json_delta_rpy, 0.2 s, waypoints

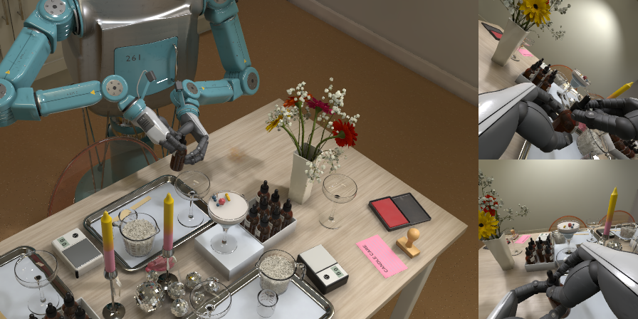R 497 -44 923, 5 70 -71, 99 -13 -5, 6, tips 14 32 124, 16 61 125, 7 44 68. L 492 -38 880, 55 -82 -17, -80 -58 18, 30, tips 13 -22 124, 22 -67 126, 4 -68 126. Camera 1614 -578 1987, -63 41 -67, 47 88 9

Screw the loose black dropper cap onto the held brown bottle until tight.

{"right": {"position": {"x": -0.7, "y": 0.4, "z": 0.4}, "rotation": {"roll": -0.5, "pitch": -1.5, "yaw": -9.0}, "grip": 0.00, "thumb": {"thumb_x": 6.5, "thumb_y": 37.9, "thumb_z": -19.3}, "index": {"index_x": 7.8, "index_y": -38.1, "index_z": -22.1}, "middle": {"middle_x": 0.0, "middle_y": 0.0, "middle_z": -2.6}}, "left": {"position": {"x": -0.1, "y": 0.3, "z": 0.5}, "rotation": {"roll": 0.0, "pitch": 0.0, "yaw": 0.1}, "grip": 0.16, "thumb": {"thumb_x": 4.5, "thumb_y": -29.9, "thumb_z": -9.5}, "index": {"index_x": -1.7, "index_y": 18.9, "index_z": -6.6}, "middle": {"middle_x": 0.3, "middle_y": 11.9, "middle_z": -4.6}}}
